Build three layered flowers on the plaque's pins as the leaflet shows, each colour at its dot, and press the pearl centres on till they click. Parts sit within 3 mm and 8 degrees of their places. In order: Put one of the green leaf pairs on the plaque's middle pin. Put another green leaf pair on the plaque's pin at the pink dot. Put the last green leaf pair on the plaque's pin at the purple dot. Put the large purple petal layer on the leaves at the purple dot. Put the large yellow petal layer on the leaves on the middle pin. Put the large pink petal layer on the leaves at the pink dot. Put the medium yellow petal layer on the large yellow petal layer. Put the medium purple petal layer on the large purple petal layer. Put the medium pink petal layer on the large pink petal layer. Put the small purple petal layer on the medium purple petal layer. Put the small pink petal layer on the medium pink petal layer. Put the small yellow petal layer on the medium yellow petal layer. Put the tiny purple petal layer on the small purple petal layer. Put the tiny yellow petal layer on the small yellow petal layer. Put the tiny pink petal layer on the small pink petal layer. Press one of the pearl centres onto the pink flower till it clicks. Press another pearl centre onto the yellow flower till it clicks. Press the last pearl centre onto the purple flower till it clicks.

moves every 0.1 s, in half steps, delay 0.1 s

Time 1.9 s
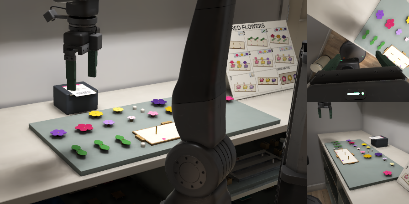C520 R461591526500600500528500596110e529504470

hold
B497498500
B488493500
B476485500
B465478500
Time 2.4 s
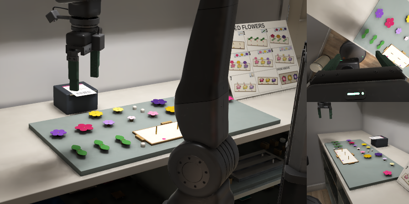C520 R464592527500600500528500596110e531504471

R506498501 B456473499
B451470499
B448469499
B449469500
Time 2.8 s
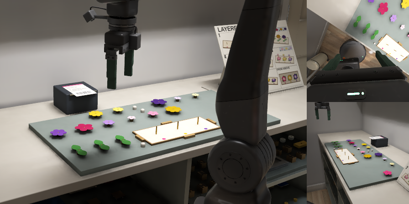C520 R487591533500600500528500596110e552504476

B452471500
B459474500
B467479499
B477486499
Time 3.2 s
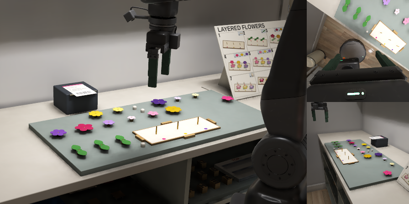C520 R510591539500600500528500596110e575504483

B489494500
hold
hold
hold
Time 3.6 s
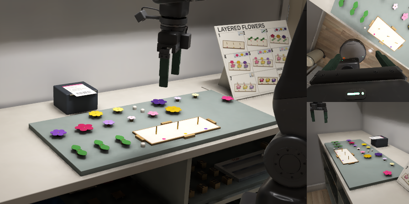C520 R514591540500600500528500596110e582504485

hold
R492512505500510500460
R479528512500520500460
R466548519500528500460
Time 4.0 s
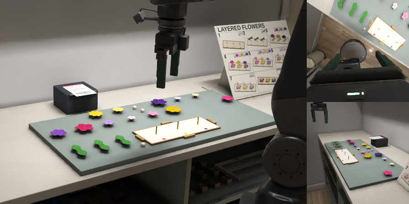C520 R513593541500600500533500594109e581504485

R456560526500530500460
R452568528500532500460
R451570531500532500463
R450570529500532500500
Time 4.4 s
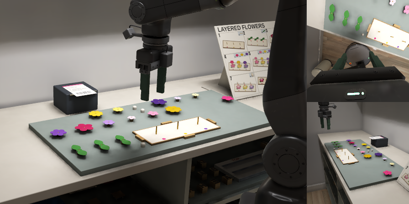C520 R503607547500600500554500584070e568506492

R452568528500532502500
R456564526502532502500
R464558521502532500500
R475542514500528500500
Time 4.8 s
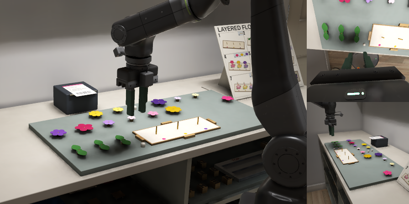C520 R493622553501600500573500568033e552511501

R485524509500522502500
R494510503500512502500
R498504500
R500500500502502500500
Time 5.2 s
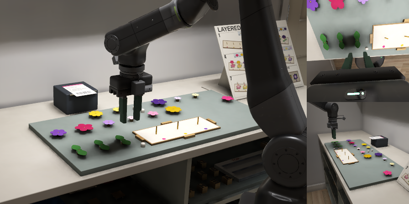C520 R490627555500600499582500558033e545513505

hold
hold
hold
R502498498
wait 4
R502498498
hold
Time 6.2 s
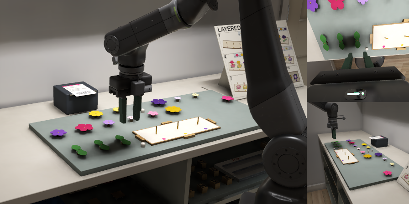C520 R490627555500600500582500557033e545514505

R502498498
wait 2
R497510506
R491522515
R486536521
R484544526
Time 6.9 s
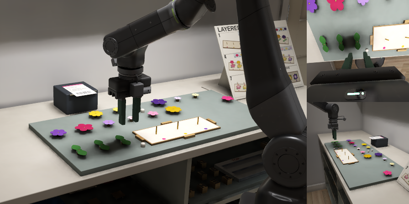C520 R489629557500600500582499557033e543515507

R488540521
R493530513
R496518504500500502500
R500510500
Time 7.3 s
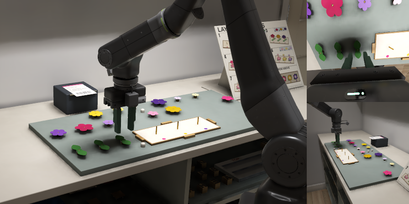C520 R486638561501600500582500557033e536519512

hold
hold
hold
R500512500
R500524500
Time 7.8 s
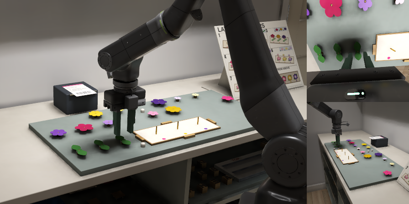C520 R486639561500600500582500557033e536520512

R500526500
R500520498
R502512498
R502506498
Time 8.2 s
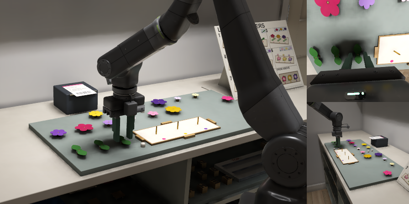C520 R485645562500600500582500557033e533522514

hold
hold
R502498500500500500483
hold
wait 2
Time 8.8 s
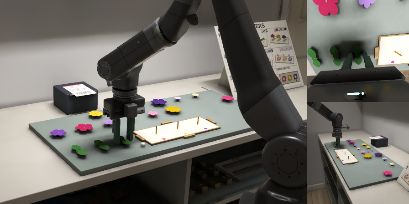C520 R485646562500600500582500557033e532522514

hold
hold
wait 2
R502490498
R502480500500502500500
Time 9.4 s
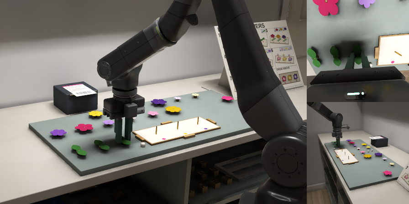C520 R485645562500600500582500557019e532522514

R511468505500510500500
R521464512500522500500
R538466525500530500500
R555472535500534500500
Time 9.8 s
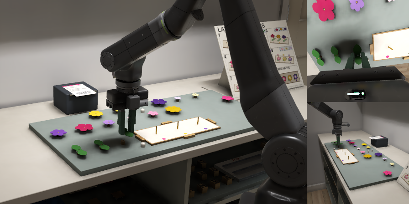C520 R488639564500600500588500548019e536520513

R566484542500534500500
R573494548500534500500
R575498549500536500500
R575500549502536498500
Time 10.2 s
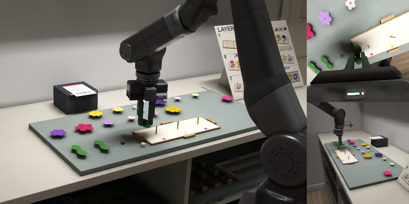C520 R503636574499600499597501523019e544517516

R575500549502534498500
R573498548500534500500
R564498542500536500500
R556502537502534500500
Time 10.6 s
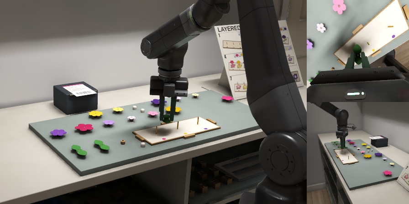C520 R519636585500600499600500496019e550517522

R541504526502530498500
R525506514500524498500
R511504505500514500500
R504502502500506500500
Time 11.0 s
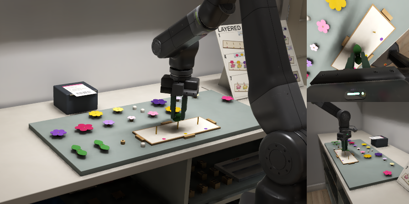C520 R526638590500600500597500476019e553518526

R502500498
hold
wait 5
R500498496
hold
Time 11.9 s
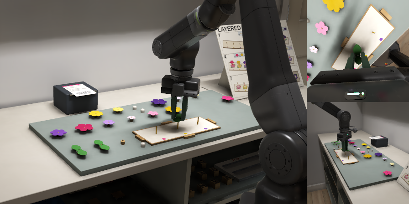C520 R526638590500600500597500474019e553518526

hold
hold
R502502498
R502508496
R502510496
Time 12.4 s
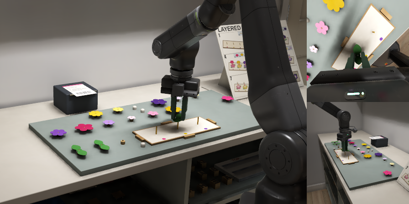C520 R526638590500600500597500474019e553518526

R500512498
R500518498
R500524498502502502500
R500524498
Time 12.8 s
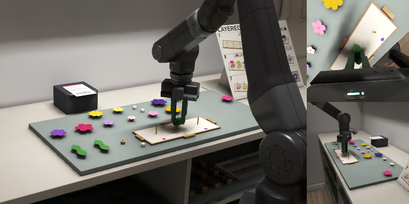C520 R526641590500600499597500474019e551519528

R502518498500500500500
R502512498
hold
R500502498
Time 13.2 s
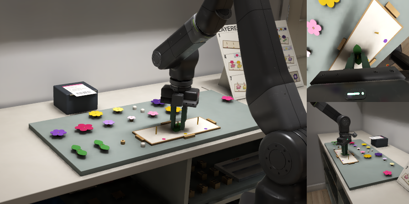C520 R526646590500600500597500474019e550521530

hold
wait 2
R502498498500500500510
R502498498500500500508
hold
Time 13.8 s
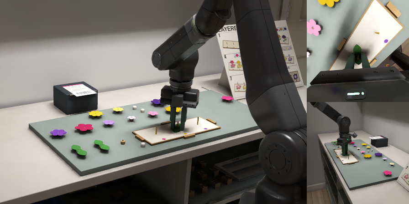C520 R526646590500600500597500474019e550521530

hold
R500492498500500500506
R500480498
R495466492500496500500
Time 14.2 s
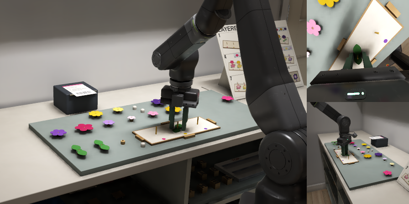C520 R526646590500600500597500474027e550521530

R485454485500488500500
R466456475502480500500
R444474461500476500500
R427490448500474500500
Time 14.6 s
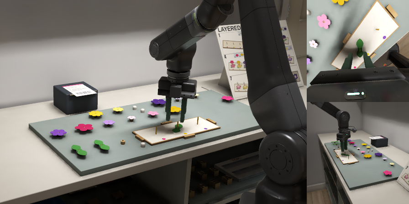C520 R522637587500600500598500482033e551517524

R416496441500472500500
R412498436500472500500
R412498436500474502500
R412500438500474502500
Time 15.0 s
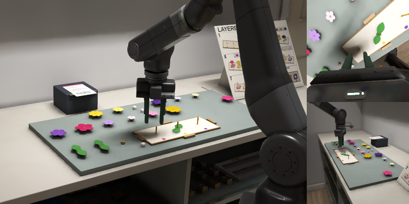C520 R505636575501600500600499503033e545517517

R412500438498472500500
R412500438498472500500
R412498438500474502500
R412498438500474502500
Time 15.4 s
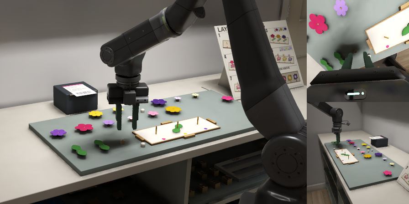C520 R485636561501600500597499523033e537519512

R412498436500472500500
R418500441500472500500
R427502448498474502500
R444506459498476502500
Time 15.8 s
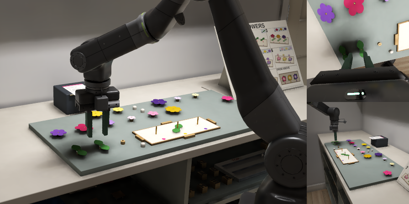C520 R466636548501600501590499543033e527523506

R463510473500478502500
R481512486500484500500
R491508493
R498504498
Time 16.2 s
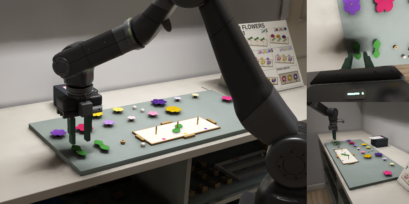C520 R457639541500600500582500557033e522526504

R502502500500500502500
hold
R502498500
hold
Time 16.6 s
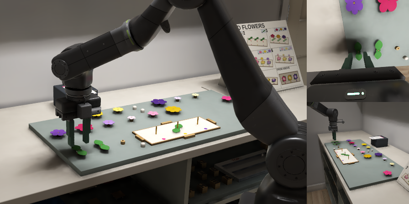C520 R456640541500600500582500557033e521526504

hold
hold
R502498502
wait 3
R502512500
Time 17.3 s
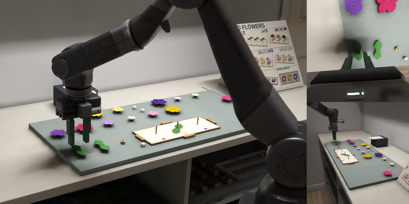C520 R456639542500600500582500557033e521526504

R504524500
R502524500
R502518500
R502512500
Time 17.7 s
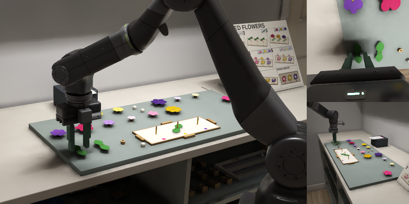C520 R456644542500600500582500557033e519528504

R502506500
hold
hold
R502498498500500500483
hold
